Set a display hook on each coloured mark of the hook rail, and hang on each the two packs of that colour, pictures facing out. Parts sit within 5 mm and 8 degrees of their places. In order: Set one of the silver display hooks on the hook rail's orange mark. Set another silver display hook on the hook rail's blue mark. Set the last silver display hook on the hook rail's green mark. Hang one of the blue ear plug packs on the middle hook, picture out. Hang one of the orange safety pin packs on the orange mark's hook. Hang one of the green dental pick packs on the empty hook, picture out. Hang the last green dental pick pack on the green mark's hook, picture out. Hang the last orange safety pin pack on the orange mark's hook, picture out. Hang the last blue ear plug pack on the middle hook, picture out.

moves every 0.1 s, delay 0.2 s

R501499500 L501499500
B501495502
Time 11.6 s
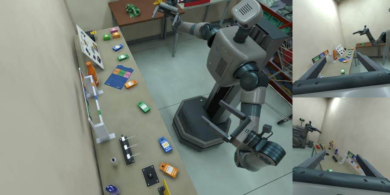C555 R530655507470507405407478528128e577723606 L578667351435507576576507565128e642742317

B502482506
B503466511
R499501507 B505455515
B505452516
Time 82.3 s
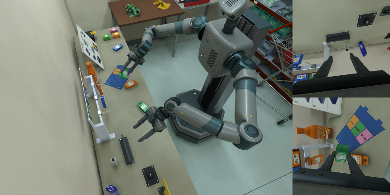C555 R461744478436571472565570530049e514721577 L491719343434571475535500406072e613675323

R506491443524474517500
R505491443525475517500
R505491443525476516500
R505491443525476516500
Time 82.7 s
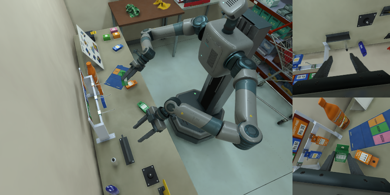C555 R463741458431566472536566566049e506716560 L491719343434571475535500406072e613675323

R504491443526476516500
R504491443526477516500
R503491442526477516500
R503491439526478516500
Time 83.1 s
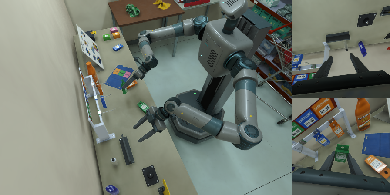C555 R464739438427562471504546589049e501708541 L491719343434571475535500406072e613675323

R502490435526479516500
R501490431523482514500
R499490428519486512500
R496491431513490508500
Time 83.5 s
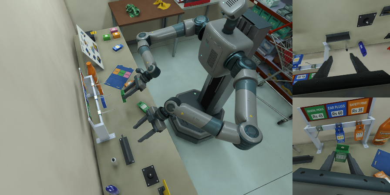C555 R464736416423557471475515596049e501698519 L491719343434571475535500406072e613675323

R493492437508494505500
R490493451
R489495466
R491497483499499500500
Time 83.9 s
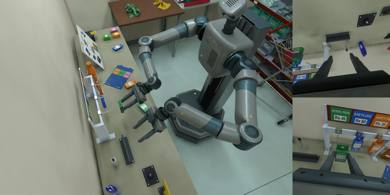C555 R462734394421555472466500594049e506693498 L491719343434571475535500406072e613675323

hold
hold
hold
R501499501
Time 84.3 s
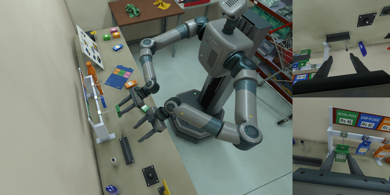C555 R459733389421554471465500594049e508692494 L491719343434571475535500406072e613675324

hold
R500500501
R498501501499501501500
R496503501
R495504500
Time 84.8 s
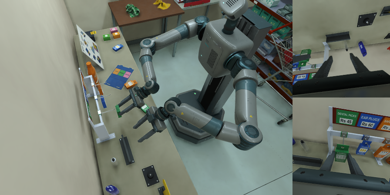C555 R459734389421554471466500594049e508693494 L491719343434571475535500406072e613675324

R493505499
R491505498
R489506497
R487507497
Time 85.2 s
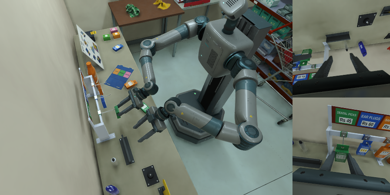C555 R457736388421554471466501594049e508694493 L491719343434571475535500406072e613675323

R485506496
R482503495
R480500493
R478498492
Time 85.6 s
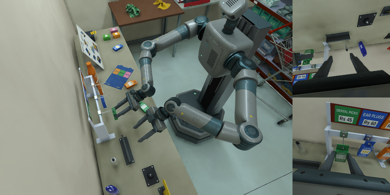C555 R452738387421554471466500594049e509695491 L491719343434571475535500406072e613675323

R479497493
R481497495
R487498496
R491500498
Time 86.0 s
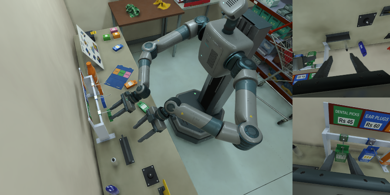C555 R444738384421554471466500594049e511694487 L491719343434571475535500406072e613675323

R496501500
hold
hold
hold
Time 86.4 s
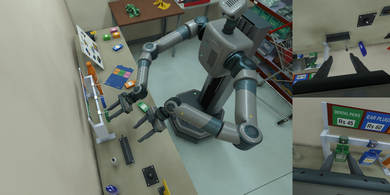C555 R442739383421554471466501594049e512695486 L491719343434571475535500406072e613675323

hold
hold
R501499502
hold
R500499503
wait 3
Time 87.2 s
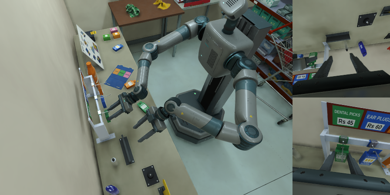C555 R442739383421554471466501594049e512695486 L491719343434571475535500406072e613675324

R501498501500500500523
hold
hold
hold
hold
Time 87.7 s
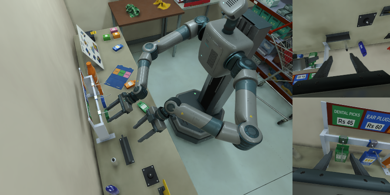C555 R442739383421554471466501594072e512695486 L491719343434571475535500406072e613675324

hold
R511499505
R522499510e494499510
R533500516498501497500
R538501520495501493500
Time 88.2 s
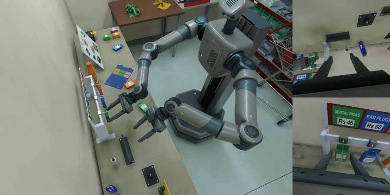C555 R445739384421554471466501594072e511695488 L491719343434571475535500406072e613675324

R540502523490503485500
R538504525486505477504
R535506525483507471500
R531506523483509468500
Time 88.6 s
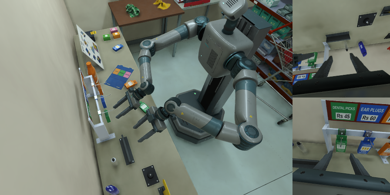C555 R457740391428561468470514594073e506696498 L491719343434571475535500406072e613676323

R529506522484510467500
R527506522485511466500
R527506522487512466500
R527507522489512466500
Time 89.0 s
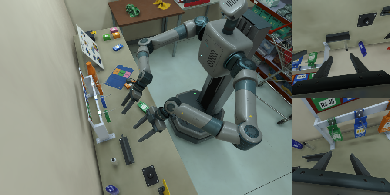C555 R467742398450577461490540591076e504702509 L491719343434571475535500406072e613676323

R527507522491513466500
R526508523493513466500
R526509523495514465500
R526509523497514465500
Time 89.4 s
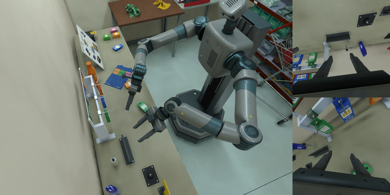C555 R476745405477587457522548585076e503708516 L491719343434571475535500406072e613676323

R526510522500515465500
R526511522502514466500
R526513522504514466500
R527516522505514467500
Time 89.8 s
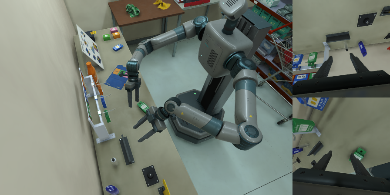C555 R485749413506590456553534577076e504713520 L491719343434571475535500406072e613676323

R528520521506513470500
R527525520506510475500
R522526515504506484500
R516524509502503492500
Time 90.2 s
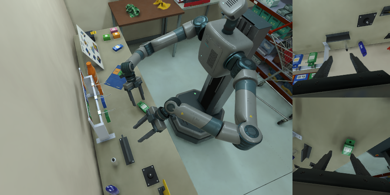C555 R494755420531586459572507569076e507720522 L491719343434571475535500406072e613676323

R509515504501501497500
hold
hold
hold
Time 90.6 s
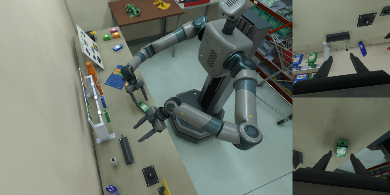C555 R497762422536584460574500567076e508725524 L491719343434571475535500406072e613676323

hold
R502506499
R503514497
R504520496
R504520496
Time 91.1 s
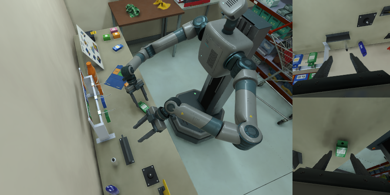C555 R498763421537584460574500567076e509726523 L491719343434571475535500406072e613676323

R503516497
R503511498
R502506499
hold
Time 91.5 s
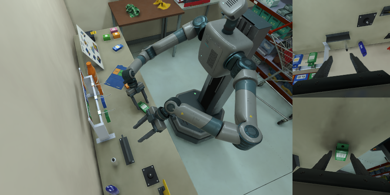C555 R499770420537584460574500567076e511729522 L491719343434571475535500406072e613676323

R501500501
R501499501499500500471
hold
hold
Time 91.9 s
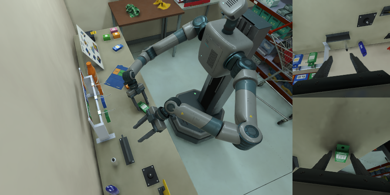C555 R499771419537584460574500567074e511729522 L491719343434571475535500406072e613676323

R501499502500500501496
hold
hold
R500499501500500500500
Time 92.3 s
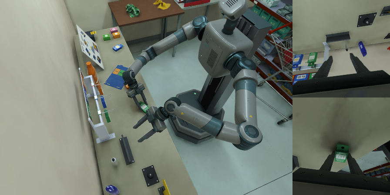C555 R499771419536584459574500567049e511729523 L491719343434571475535500406072e613676323

hold
hold
hold
hold
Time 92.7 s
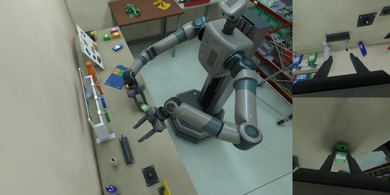C555 R499771419536584460574500567049e511729522 L491719343434571475535500406072e613676323

R499488503
R496476505500500501500
R490463503498498506500
R486458499496494513500e488474502
R483460493494490522500
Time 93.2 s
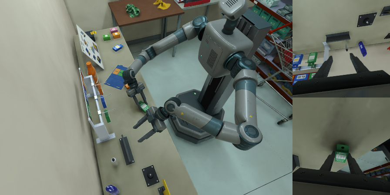C555 R498767420535584460574501567049e509726523 L491719343434571475535500406072e613676323

R482466488494487530500
R482472485494485534500
R481476483496484536500
R481478482498484536500
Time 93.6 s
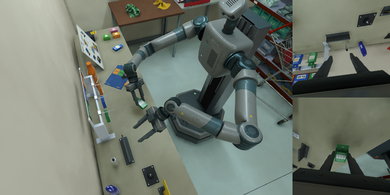C555 R492754417517589458563523574049e506718523 L491719343434571475535500406072e613675323

R481480481500484537500
R481480481503484537500
R481481481505485537500
R480482481507486536500
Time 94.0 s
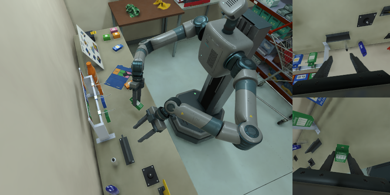C555 R486747411487589457532545583049e504711521 L491719343434571475535500406072e613675323

R480483481509486536500
R479484481512487536500
R478484481514487535500
R478484480516489535500
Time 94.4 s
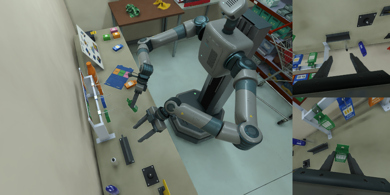C555 R478742404458581460498544590049e503703513 L491719343434571475535500406072e613675323

R476485480518490534500
R473486479518492531500
R470486478516494526500
R470489481511496518500
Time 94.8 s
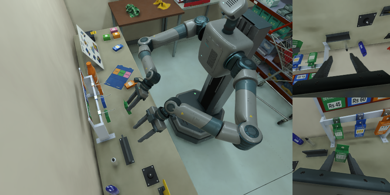C555 R470737397432566467472519594049e505695502 L491719343434571475535500406072e613675324

R474492486506498510500
R482495492
hold
hold
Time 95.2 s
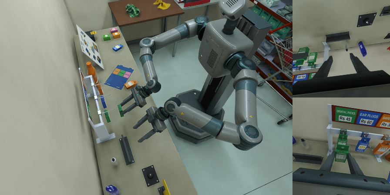C555 R461734390421555472466500594049e507691494 L491719343434571475535500406072e613675324

R501499501
hold
hold
hold
R497502500500500501500
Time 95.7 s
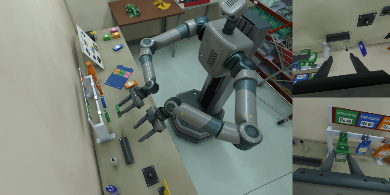C555 R459734390421555471466500594049e507691494 L491719343434571475535500406072e613675323

R493504498
R490506497
R488506497499500501500
R487507497
R486507496
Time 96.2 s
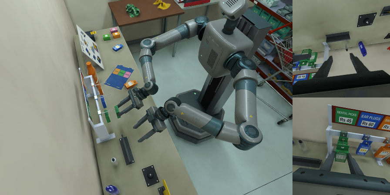C555 R457736389421554472466500594049e508693493 L491719343434571475535500406072e613675323

R485504496
R486501496
R488499496
R491499497
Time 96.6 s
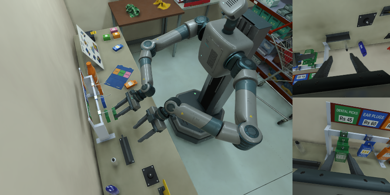C555 R452738387421554471466500594049e509694491 L491719343434571475535500406072e613675323

R495500499
R498501500
hold
hold
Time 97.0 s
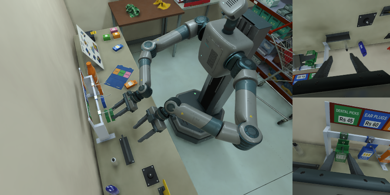C555 R449739385421554471466500594049e510694490 L491719343434571475535500406072e613675323

hold
R501499502500500500523
hold
hold
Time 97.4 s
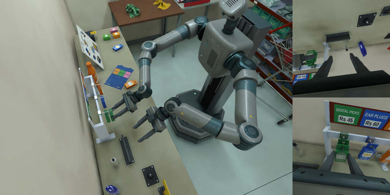C555 R448739385421553471466500594060e510694490 L491719343434571475535500406072e613675323

hold
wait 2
R511498505
R523498511
R533499522
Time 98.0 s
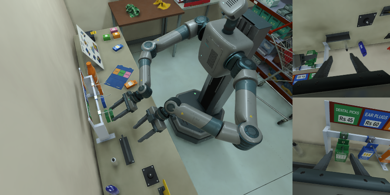C555 R449739386421554471466500594072e510694490 L491719343434571475535500406072e613675323

R536501534501499499500
R533503549502498497500
R529505560503496495504
R524507567504495493500e480496563
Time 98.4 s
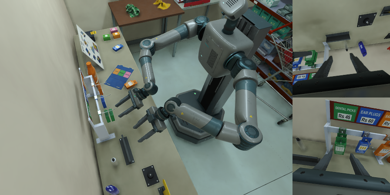C555 R460740395421554471465500594072e506695500 L491719343434571475535500406072e613675323

R521508570505495491500
R518509571505494491500
R516510571505494490500
R514511572505494490500
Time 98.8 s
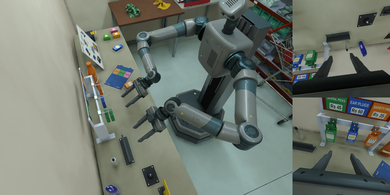C555 R468742418428562469459499591076e499694522 L491719343434571475535500406072e613676323

R513511572505494490500
R511512572505493491500
R510514571505493491500
R509516571505493491500
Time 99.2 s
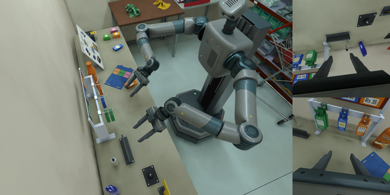C555 R472746441438571467452499588076e498692547 L491719343434571475535500406072e613676323

R508519570504494491500
R505522567503495493500
R503526560502496495500
R500527545
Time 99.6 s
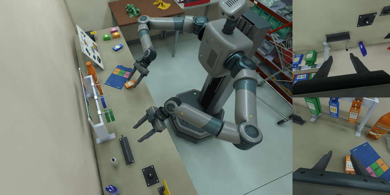C555 R474753465447578466446499584076e503692572 L491719343434571475535500406072e613676323

R498525528
R498516513
R499508505
hold
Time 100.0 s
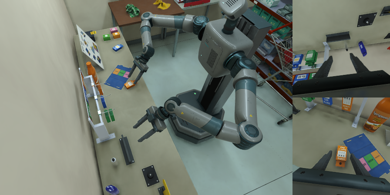C555 R474761477450580466444500583076e508694584 L491719343434571475535500406072e613676323

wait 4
R500499499
hold
hold
hold
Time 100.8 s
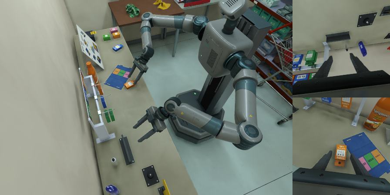C555 R474762477450580466444500583076e508695584 L491719343434571475535500406072e613676323

R499506499
R497514497
R495520496500500499500
R495521496
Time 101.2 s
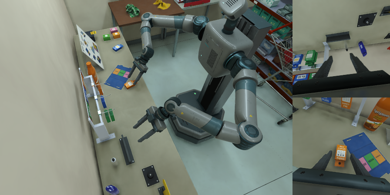C555 R473764476450580466444500583076e508696583 L491719343434571475535500406072e613676323

R496517498
R498511499
R499506500
R500502500
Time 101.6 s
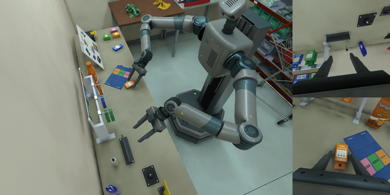C555 R471770475451580466444500583076e508699581 L491719343434571475535500406072e613676323

hold
R501499500500500500471
hold
hold
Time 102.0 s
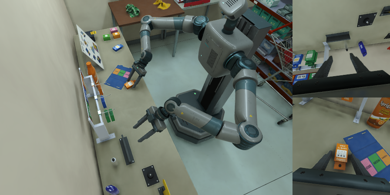C555 R471771475451580466444500583059e508699581 L491719343434571475535500406072e613676323

R501499500500500500496
hold
hold
R500499501
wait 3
R504488503
R506477504499501500500
